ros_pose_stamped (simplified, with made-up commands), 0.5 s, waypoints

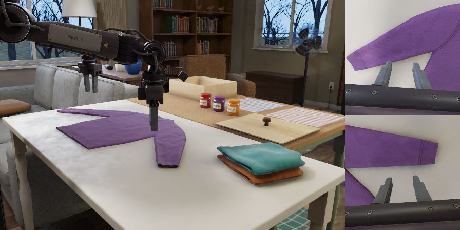R 446 -250 100, -1 1 -100, -18 -98 0, 40. L 300 314 114, 0 0 -100, 57 -82 0, 40. Base. Camera 230 -1126 367, 29 92 -26, 95 -30 0
right_pose: {position: {x: 0.4464, y: -0.2497, z: 0.1004}, orientation: {x: -0.996, y: 0.088, z: 0.003, w: 0.003}}
right_gripper: {position: 0.0404}
left_pose: {position: {x: 0.3003, y: 0.3137, z: 0.1140}, orientation: {x: 0.953, y: 0.302, z: 0.000, w: 0.000}}
left_gripper: {position: 0.0404}
base: {forward: 0.0000, left: 0.0000, turn_left: 0.000}

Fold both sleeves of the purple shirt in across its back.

right_pose: {position: {x: 0.4706, y: -0.3197, z: 0.0297}, orientation: {x: -0.988, y: 0.154, z: -0.001, w: -0.003}}
left_pose: {position: {x: 0.1863, y: 0.4020, z: 0.0290}, orientation: {x: 0.864, y: 0.504, z: -0.001, w: 0.000}}
base: {forward: 0.0001, left: 0.0000, turn_left: 0.000}
